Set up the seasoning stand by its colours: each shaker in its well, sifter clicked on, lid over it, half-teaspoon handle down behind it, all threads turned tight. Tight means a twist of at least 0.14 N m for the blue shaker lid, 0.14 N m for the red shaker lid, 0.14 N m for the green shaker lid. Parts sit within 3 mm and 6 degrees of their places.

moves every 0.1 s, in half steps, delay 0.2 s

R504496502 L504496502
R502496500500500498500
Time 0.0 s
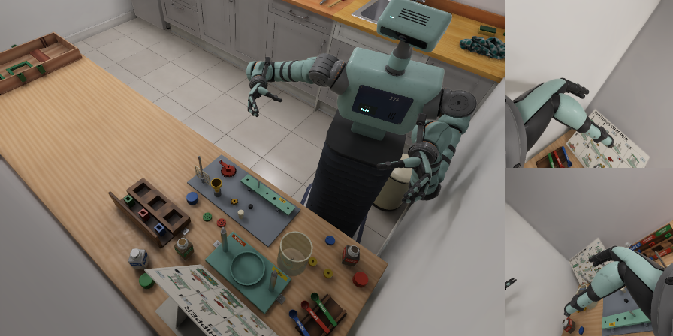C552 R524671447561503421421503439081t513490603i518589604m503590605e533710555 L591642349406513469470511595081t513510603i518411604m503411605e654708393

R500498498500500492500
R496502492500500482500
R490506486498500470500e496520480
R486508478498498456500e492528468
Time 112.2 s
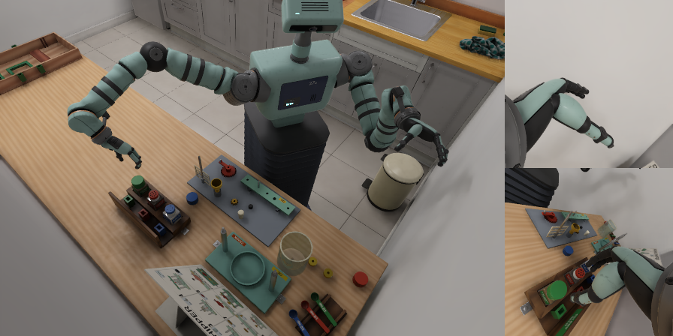C552 R408705413499600501593501464054t512506605i518573605m504572605e433640468 L613642370453513413413511549081t513510603i518411604m503411605e629708446

L504504502502500500500
L508530498508500498500
L514580494520500494500
L522638492536502490500e516556538
L528692500550506486500e522574558
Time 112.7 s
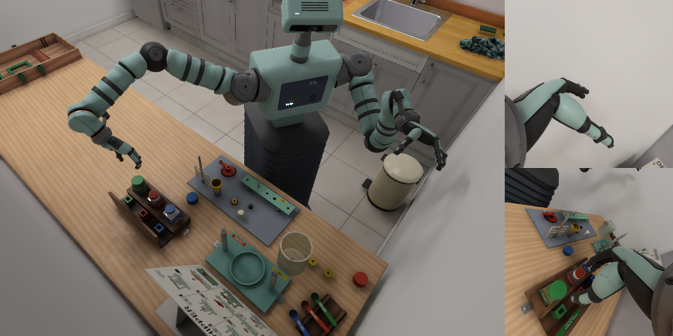C552 R408705413499600501593501464054t512506605i518573605m504572605e433640468 L614648370453518414414510549081t513510603i518411604m503411605e629709447

L532738520562510484500e517588578
L528770552572514485500e513594598
L517786590578520487500e507592616
L507784628580526491500e501582628
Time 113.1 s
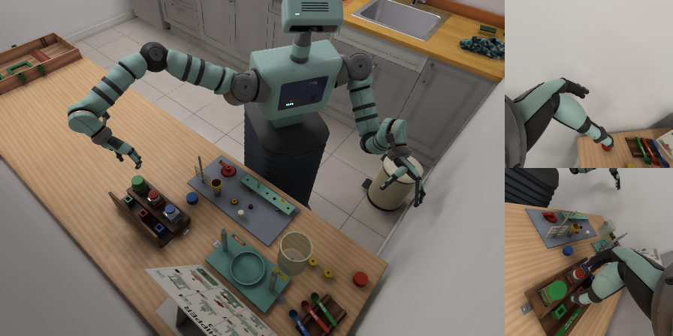C552 R408705413499600501593501464054t512506605i518573605m504572605e433640468 L619695372452555431417498555081t513510603i518411604m503411605e633725460

L495762660580530495500e495568634
L485730680576532501500
L477690684568532505500
L475644674556530508500
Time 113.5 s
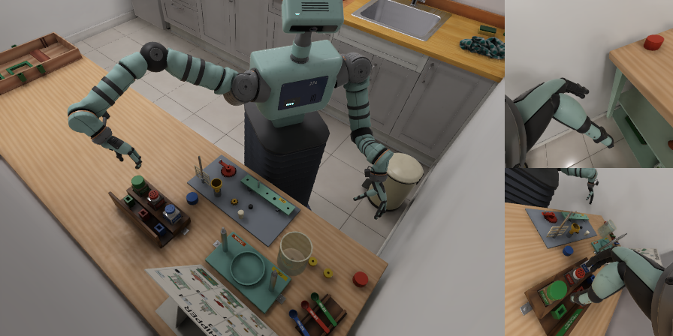C552 R408705413499600501593501464054t512506605i518573605m504572605e433640468 L619757403448584483428468561081t513510603i518411604m503411605e634744488

L477600646544524510500
L479564606532516508500e484506558
L490532558518510504500e486504528
L498508520508504502500e496500506
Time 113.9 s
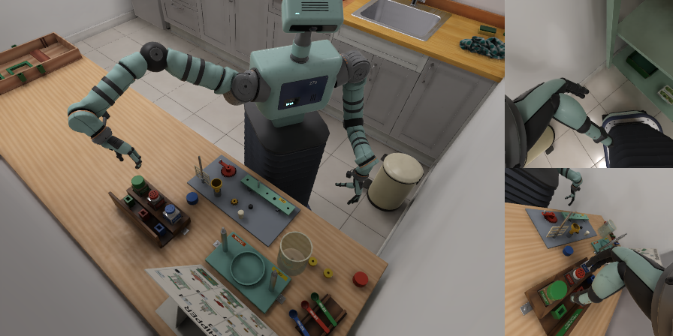C552 R408705413499600501593501464054t512506605i518573605m504572605e433640467 L613786440444579525442441557081t513510603i518411604m503410605e631750514

hold
hold
hold
hold
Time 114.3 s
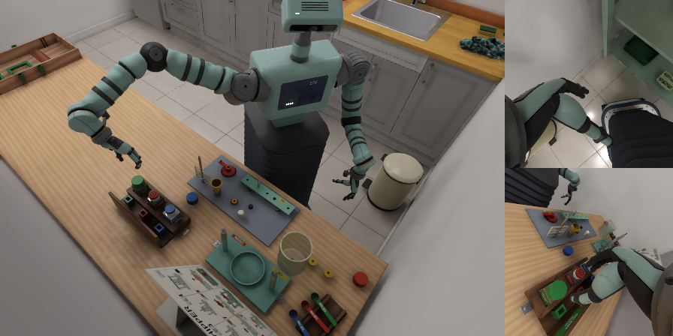C552 R408705413499600501593501464054t512506605i518573605m504572605e433640467 L612788445444577531445437555081t513510603i518411604m503410605e629750518

hold
hold
L502496502
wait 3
B504502499
B514509498
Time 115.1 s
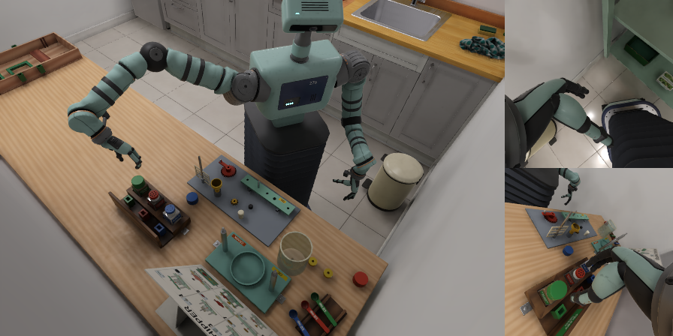C552 R408705413499600501593501464054t512506605i518573605m504572605e433640467 L613788445444577531445437555081t513510603i518411604m503410605e630750518

B526517496
B537523495
B544528494
B547530493
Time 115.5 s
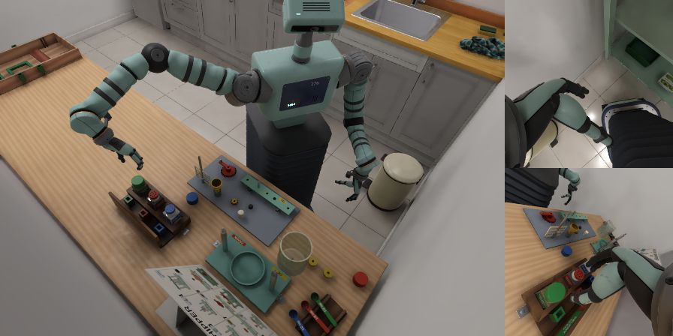C552 R411706411500600500593500463054t512506605i518573605m504572605e438640464 L616787441445577531445438556081t513510603i518411604m503410605e635750513

B545529493
B539525494
B530519495
B518511497
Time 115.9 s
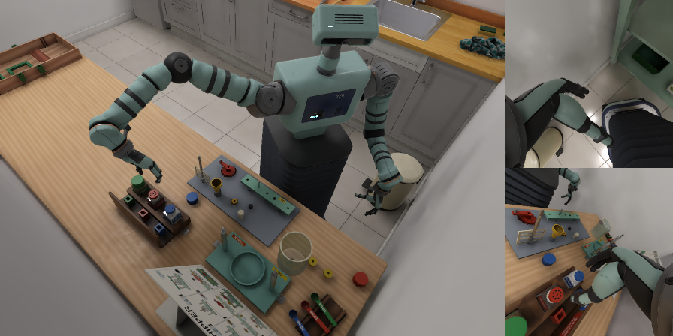C552 R430705397499600501592501462054t512506605i518573605m504572605e455640452 L635788423444576533447437556081t513510603i518411604m503410605e653750496

hold
hold
hold
hold
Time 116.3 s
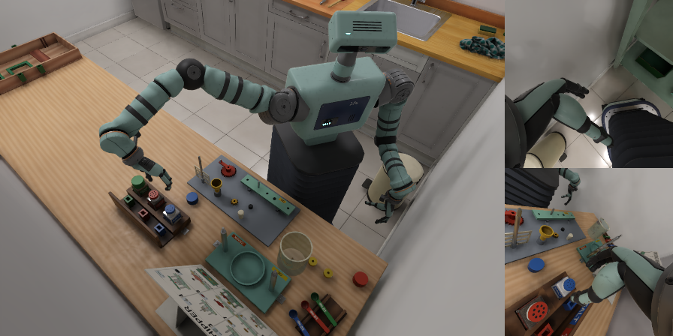C552 R437705391499600501592501461054t512506605i518573605m504572605e463640446 L642788416445576534447437557081t513510603i518411604m503410605e661750489

hold
hold
hold
hold
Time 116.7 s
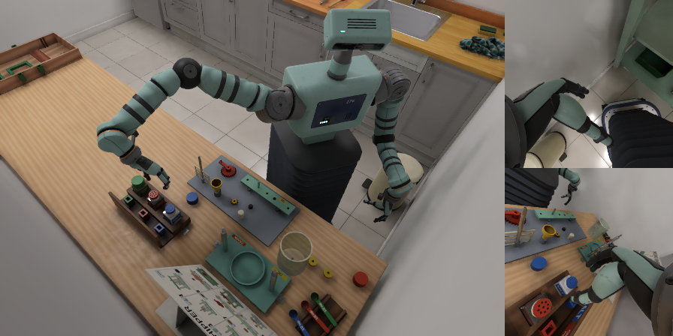C552 R435706392499600501592501461054t512506605i518573605m504572605e463640446 L641788417445577533447437557081t513510603i518411604m503410605e661750489

hold
R508494502500498500500t501495500i500505500m500506500
R518490496500494500500t501493500i500506500m500507500
R534490490500492500500i500506500
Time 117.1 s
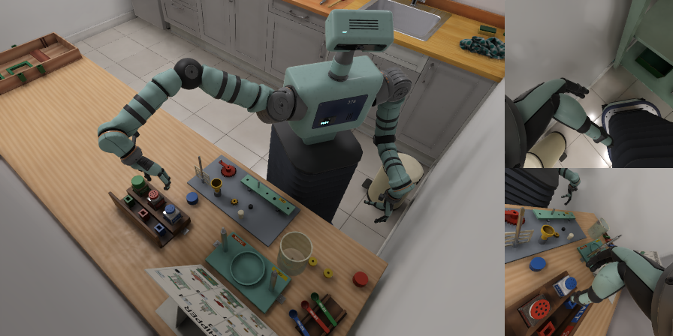C552 R435706392499600501592501461054t512506605i518573605m504572605e463640446 L641788416445577533447437557081t513510603i518411604m503410605e661750489

R548492484500494500500
R562494480500494500500
R576496477498494500500
R590496471498494500500
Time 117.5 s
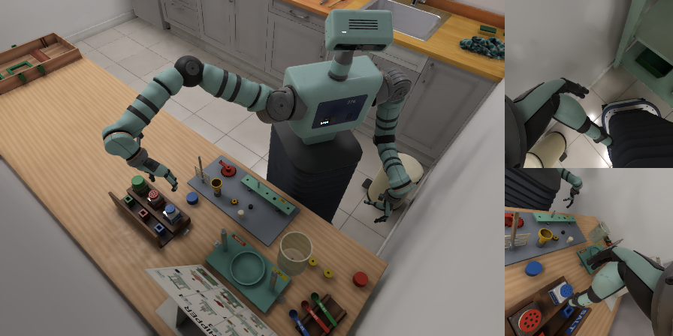C552 R442704390499600501594501465067t513500605i518579605m504579605e463638447 L642788416445577533447437557081t513510603i518411604m503410605e661750489

R598496467500494498500
R600498465500494498500
R602498465500494498500
R602498465498492498500e494510486
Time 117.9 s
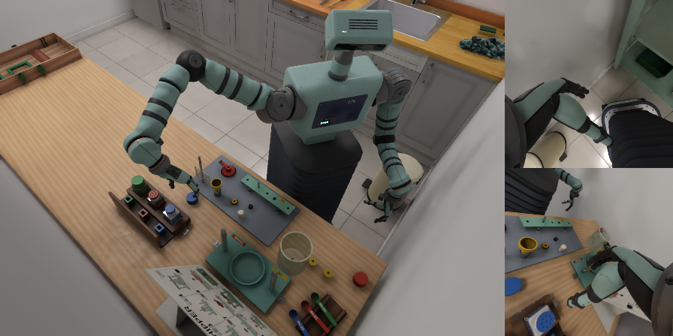C552 R461704383499600501595501470068t513499605i518580605m504579605e465636449 L641788417445577533447437557081t513510603i518411604m503410605e661750489

R602500467498492498500e492516478
R600500467498494498500e492518470
R602502465500494498500
R602502465500494498500
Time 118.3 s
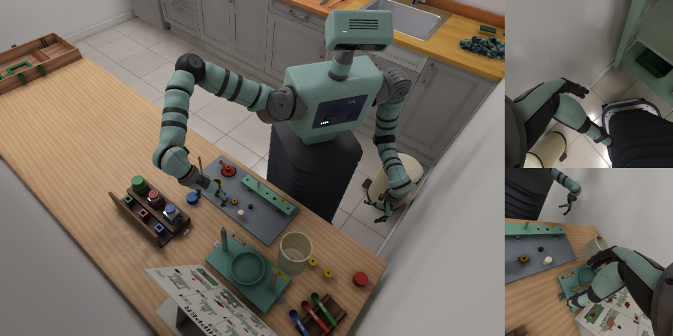C552 R483705375499600501597501475068t513499605i518580605m504579605e464637446 L642788416445577533447437557081t513510603i518411604m503410605e661750489

R602502465498494500500
R602502465498494500500
R602502467498494498500
R602504467498494498500
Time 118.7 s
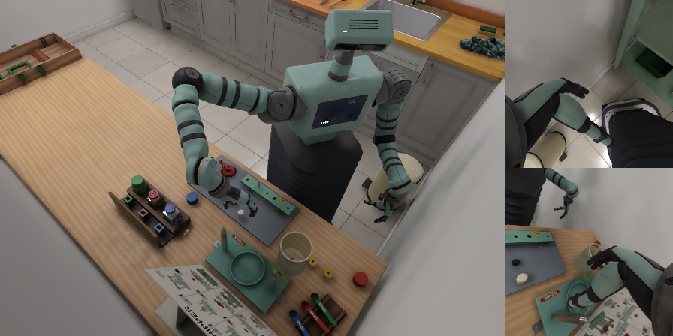C552 R504706367499600501598501480068t513499605i518580605m504579605e463643436 L641788416445577533447437557081t513510603i518411604m503410605e661750489

R602504465498494498500
R600506465500494498500
R600508465500494498500
R602508465498494500500e547548414
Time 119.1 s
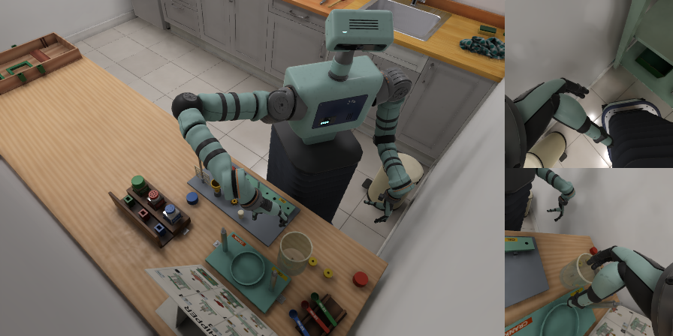C552 R526707359499600500599501484068t513499605i518580605m504579605e464655419 L641788416445577533447437557081t513510603i518411604m503410605e661750489

R602510465498494500500
R602512467498492498500
R602514467498494498500
R600516465498494500500
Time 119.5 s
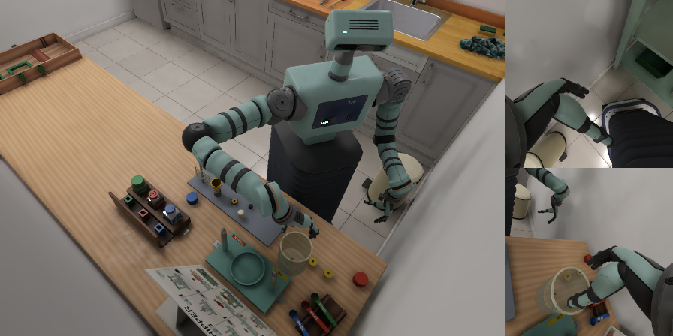C552 R548710350499600501599501489068t513499605i518580605m504579605e473666401 L641788416445577533447437557081t513510603i518411604m503410605e661750489

R600520465498494500500
R600522467500494500500
R598528469498494500500
R594536469498494500500
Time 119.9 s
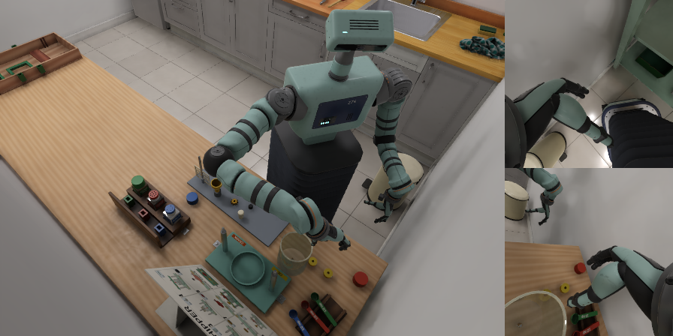C552 R570714342500600500600500494068t513499605i518580605m504579605e490673386 L642788416445577533447437557081t513510603i518411604m503410605e661750489

R590544469498494500500
R578556475498494500500
R562566480498494500500
R538568486498492500500
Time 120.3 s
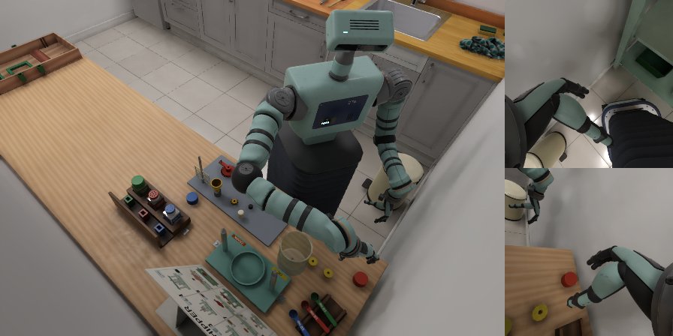C552 R590722335500600501600500499068t513499605i518580605m504579605e510679377 L642788416445577533447437557081t513510603i518411604m503410605e661750489

R520564494498492500500
R508552500498494500500
R500536502498494500500
R498520500
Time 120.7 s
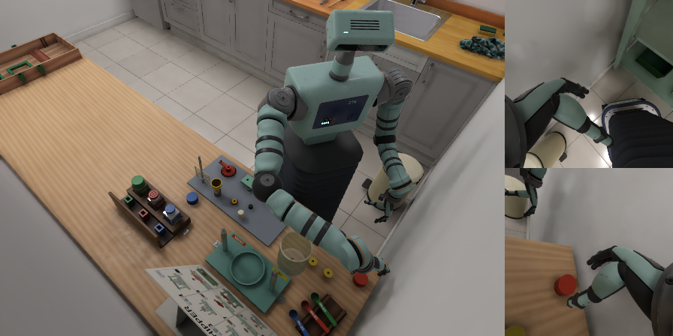C552 R600736331500600501600500505068t513499605i518580605m504579605e523686375 L642788416445577533447437557081t513510603i518411604m503410605e661750489

R500508502500498500500
hold
R500498502
hold
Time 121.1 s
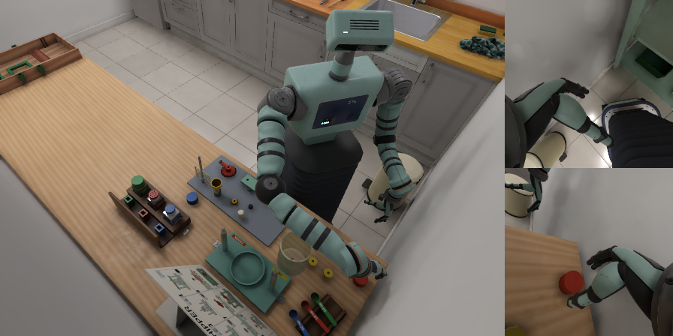C552 R600742331500600500600500508068t513499605i518580605m504579605e525689376 L642788416445577533447437557081t513510603i518411604m503410605e661750489

hold
hold
hold
R498496502
R496496502
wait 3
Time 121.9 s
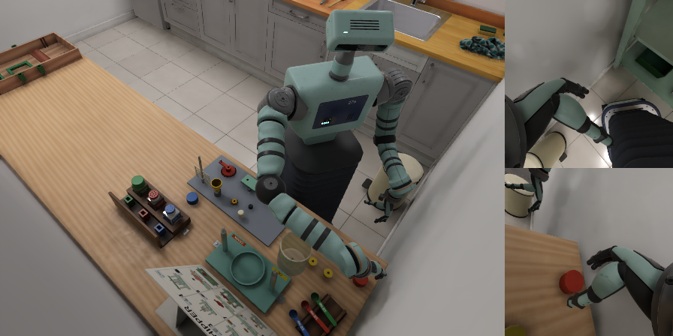C552 R600742331500600500600500508068t513499605i518580605m504579605e525689376 L642788416445577533447437557081t513510603i518411604m503410605e661750489

R502514504t500503500i500497500m500497500
R504532506t500507500i500495500
R502536506t500501500i500498500m500498500
R502534504t500503500i500497500m500498500
R502524504t500499500i500501500m500499500
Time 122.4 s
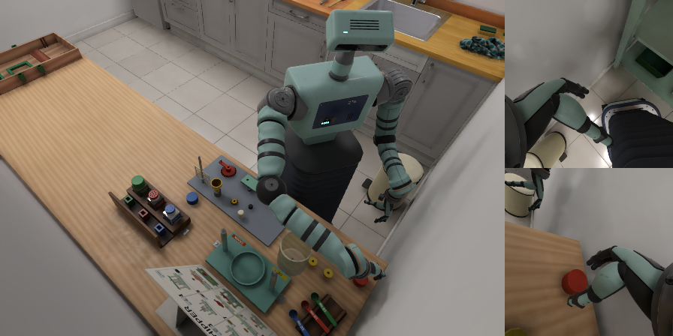C552 R600746331500600500600500508063t513502605i518577605m504577605e525691376 L642788416445577533447437557081t513510603i518411604m503410605e661750489

R500510502i500500499
R498502502i500501500
hold
hold
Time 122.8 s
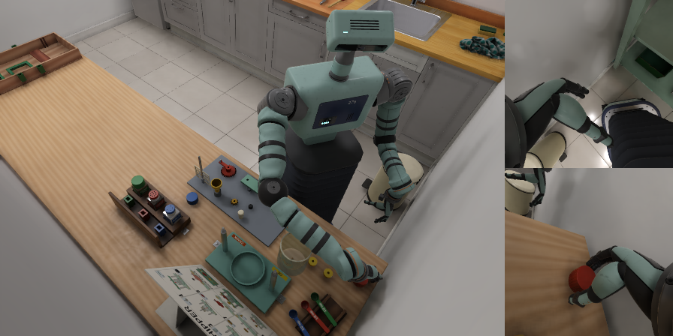C552 R601752332500600500600500508061t513503605i518576605m504576605e527695377 L642788416445577533447437557081t513510603i518411604m503410605e661750489

hold
Rt500501500i500497500m500497500
Rt500506500i500491500m500492500
Rt500510500i500488500m500488500
Rt500510500i500488500m500488500
Rt499509500i500495500m500495500
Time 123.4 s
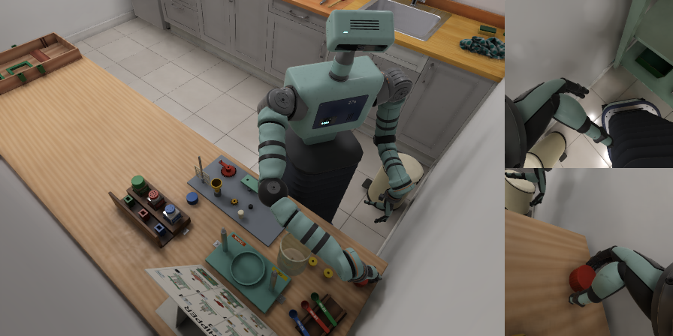C552 R601752332500600500600500508054t513505605i518572605m504571605e527695377 L642788416445577533447437557081t513510603i518411604m503410605e661750489

Rt499500500i500498500m500498500
Rt500505499i500496499m500499499
Rt501512498i500491499m500496499
Rt502518497i500488498m500494499
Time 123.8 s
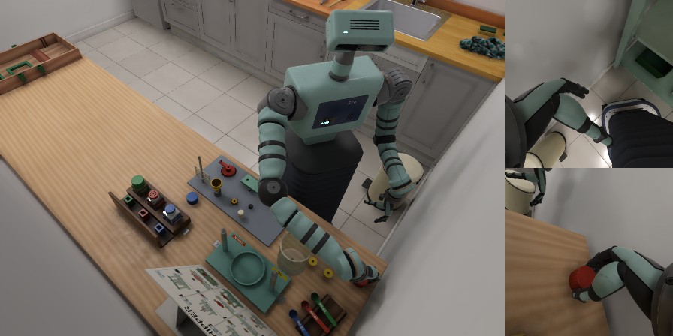C552 R601752332500600500600500508041t512511605i518565605m504564605e527695377 L642788416445577533447437557081t513510603i518411604m503410605e661750489

R500488504
R500478504498498498500t502519496i499486497m500491498
R498462502498492498500i499486497
R496448502500486500500t501520496
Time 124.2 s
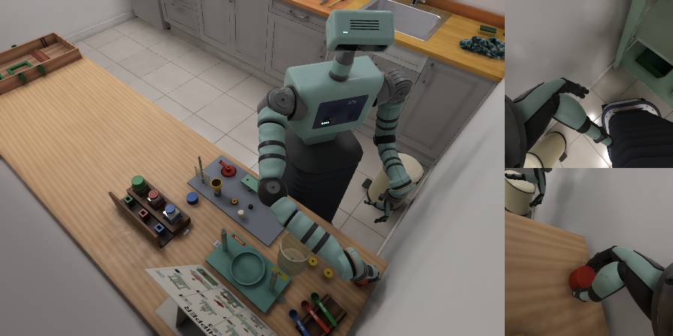C552 R601751332500600500600500508037t513513605i518563605m504563605e527694377 L642788416445577533447437557081t513510603i518411604m503410605e661750489

R490430506500480502500
R482418510500476500500
R462412516500474500500
R444412524502472500500
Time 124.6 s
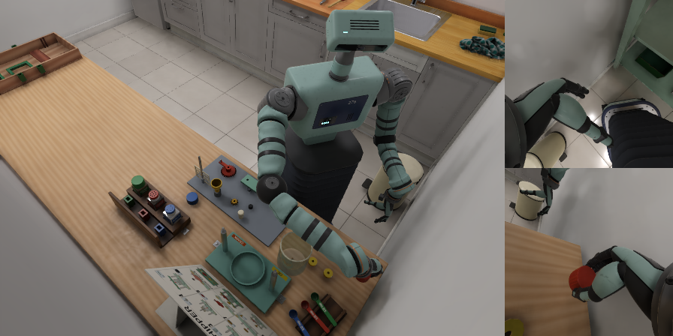C552 R599739332500600499598500520037t513513605i518562605m503562605e525688376 L642788416445577533447437557081t513510603i518411604m503410605e661750489

R426422529502472500500
R414436533500472500500
R408448535502472500500
R404456537502472502500
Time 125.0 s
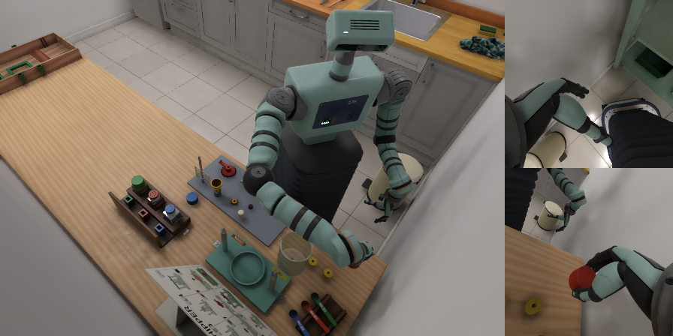C552 R586721337501600499592500540037t513513605i518562605m503562605e515678376 L642788416445577533447437557081t513510603i518411604m503410605e661750489

R402464539502472502500
R400470539502474502500
R400472539502474502500
R400476539502472500500
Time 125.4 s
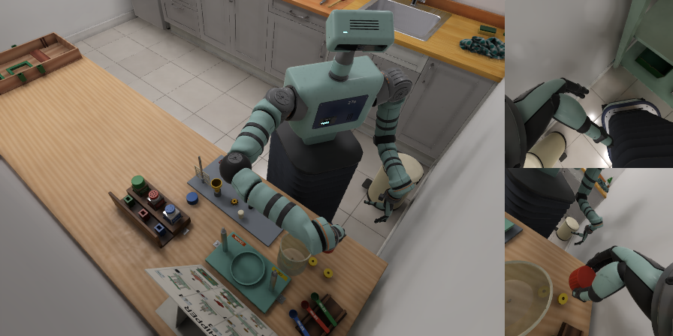C552 R565713345501600499581500558037t513513605i518562605m503562605e499671381 L642788416445577533447437557081t513510603i518411604m503410605e661750489

R398480541502472500500
R398482541502472502500
R398484539500472502500
R398486539500472502500
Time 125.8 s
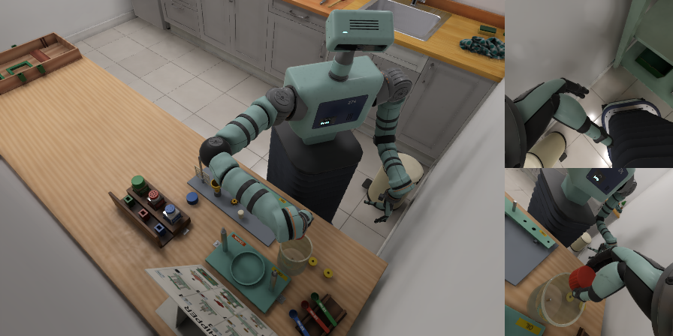C552 R543708353501600499568500573037t513513605i518562605m503562605e485665389 L642788416445577533447437557081t513510603i518411604m503410605e661750489

R398488541502472502500
R398488541502472502500
R398490541502472502500
R396492541502472502500
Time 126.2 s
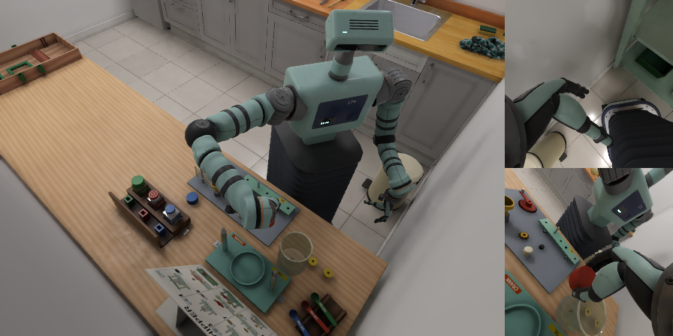C552 R521706362501600499551500586037t513513605i518562605m503562605e475659400 L642788416445577533447437557081t513510603i518411604m503410605e661750489

R398494541500472502500
R398494541500472502500
R398496541500472504500
R398498541500472504500
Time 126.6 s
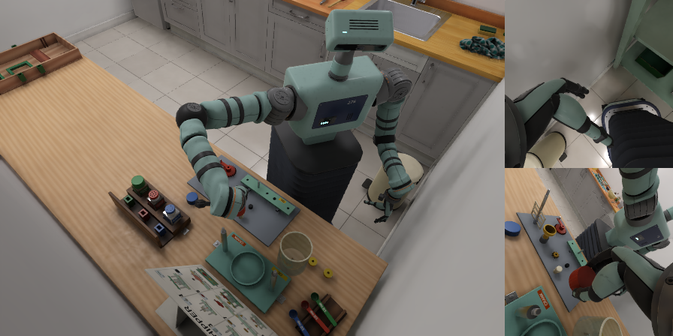C552 R498705370502600499532500595037t513513605i518562605m503562605e467654412 L641788416445577533447437557081t513510603i518411604m503410605e661750489

R398500541502472502500
R396502541502472502500
R396504541500472502500
R396504541500472502500
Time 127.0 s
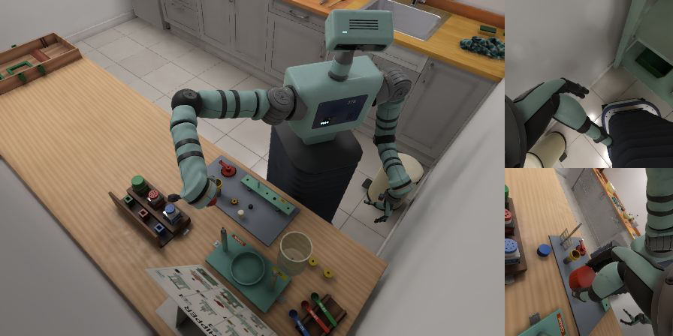C552 R476705379502600500512500599037t513513605i518562605m503562605e463651424 L641788416445577533447437557081t513510603i518411604m503410605e661750489

R398506541500472504500
R398510541500472504500
R398514541500472502500
R400520539500472502500
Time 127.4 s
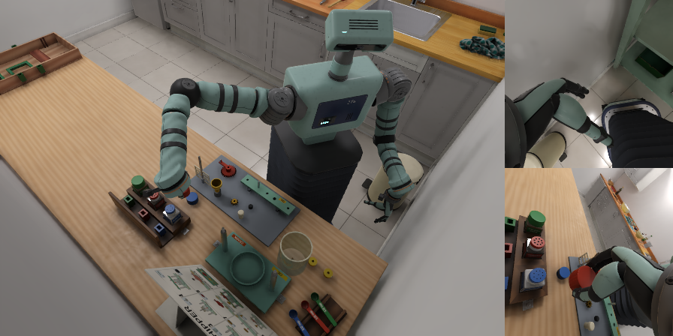C552 R453707387501600500491500600037t513513605i518562605m503562605e461648433 L641788416445577533447437557081t513510603i518411604m503410605e661750489

R406528537500472502500e496502524
R416536533498472502500e494508518
R436546526498472504500t502520496e496508510
R460552518500474504500e496510502
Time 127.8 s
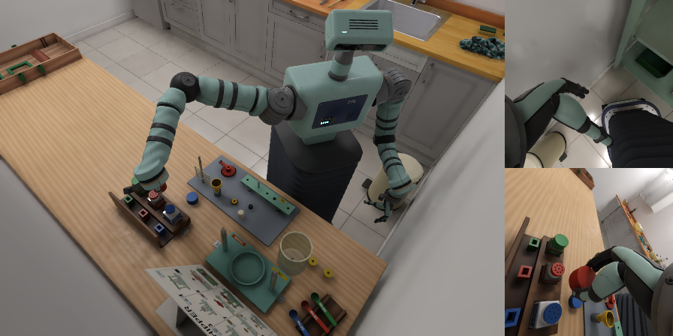C552 R432713395502600500471500596037t513513605i518562605m503562605e460647439 L641788416445577533447437557081t513510603i518411604m503410605e661750489

R480546510500476502500
R494532504498482502500
R500518504498490502500
R500506504500494500500
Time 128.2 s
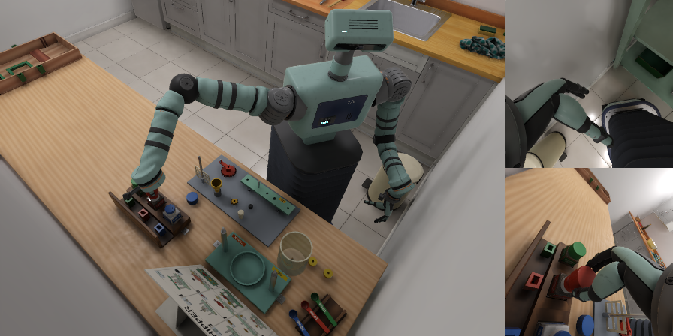C552 R424724398501600500454500589037t513513605i518562605m503562605e459649440 L641788416445577533447437557081t513510603i518411604m503410605e661750489

R500500504500498500500
hold
hold
hold
hold
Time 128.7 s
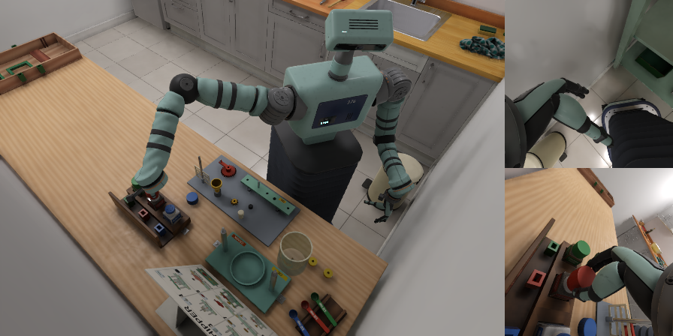C552 R424726398501600500451500587037t513513605i518562605m503562605e459649440 L641788416445577533447437557081t513510603i518411604m503410605e661750489

R502496502
R504496502
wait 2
R500502504
R500506504500500502500
R500510504
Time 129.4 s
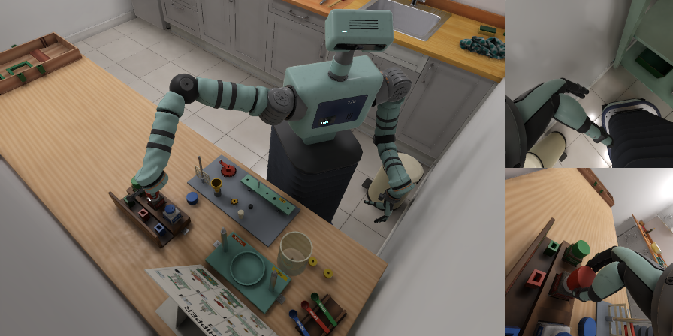C552 R424726398501600500451500587037t513513605i518562605m503562605e459649440 L641788416445577533447437557081t513510603i518411604m503410605e661750489

R500512504
R502512504
R502512502
R502510502
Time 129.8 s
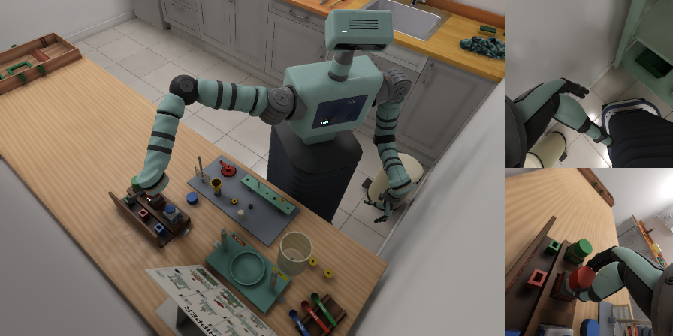C552 R424729398500600500451500587037t513513605i518562605m503562605e459650439 L641788416445577533447437557081t513510603i518411604m503410605e661750489

R502508502
R502504502
R500500502500506500500
R500498502500546500500
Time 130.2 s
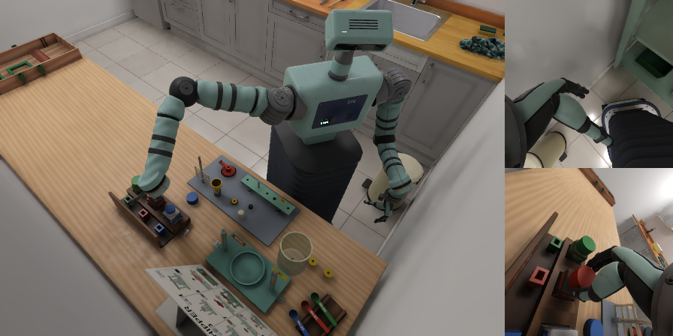C552 R424732398500600500451500587037t513513605i518562605m503562605e459650438 L641788416445577533447437557081t513510603i518411604m503410605e661750489

R502498504500586500500
R502498502500604500500
R502498502500608500500
R502498502498608500500
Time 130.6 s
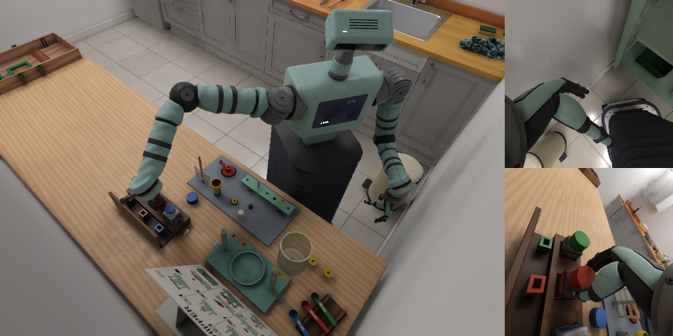C552 R424732399500600500483500598037t513513605i518562605m503562605e460653431 L642788417445577533447437557081t513510603i518411604m503410605e661750489

R502498504498608500500
R502498504500608500500
R502498502500606500500
R502498502500606502500
